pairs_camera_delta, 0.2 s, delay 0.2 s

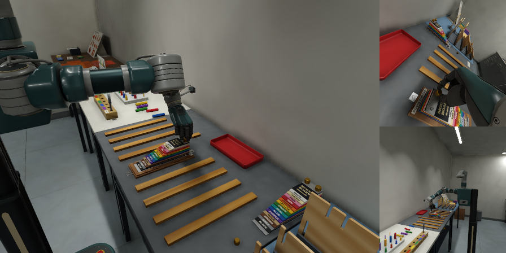R -19 48 965, 0 89 47, 52 40 -76, 0, tips 7 35 125, 23 56 126, 6 45 75, -10 41 66, -21 40 60. Base. Camera 598, 0 -88 -47

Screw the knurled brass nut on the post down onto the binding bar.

position x=+0 y=+0 z=+0 grip=-1 thumb thumb_x=+11 thumb_y=+4 thumb_z=-3 index index_x=-7 index_y=-4 index_z=-3 middle middle_x=+0 middle_y=+0 middle_z=+0 ring ring_x=+0 ring_y=+0 ring_z=-1 little little_x=+0 little_y=+0 little_z=+0 | base forward=+0 left=+0 turn_left=+0.0
